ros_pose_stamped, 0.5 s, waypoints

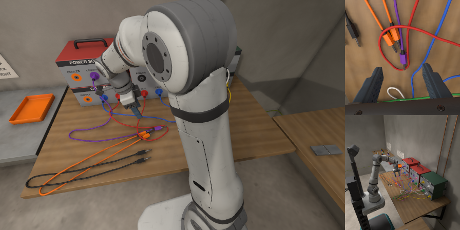R 492 151 154, 0 -24 -97, 100 -1 0, 58. Base. Head -15 47. Camera 1 130 624, 66 -17 -73, -25 -97 0
pose: {position: {x: 0.4924, y: 0.1507, z: 0.1542}, orientation: {x: 0.704, y: 0.699, z: -0.084, w: 0.087}}
gripper: {position: 0.0577}
base: {forward: 0.0000, left: 0.0000, turn_left: 0.000}
head: {pan: -0.256, tilt: 0.815}

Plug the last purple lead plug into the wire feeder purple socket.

pose: {position: {x: 0.4917, y: 0.0814, z: 0.0202}, orientation: {x: 0.685, y: 0.681, z: -0.181, w: 0.185}}
gripper: {position: 0.0277}
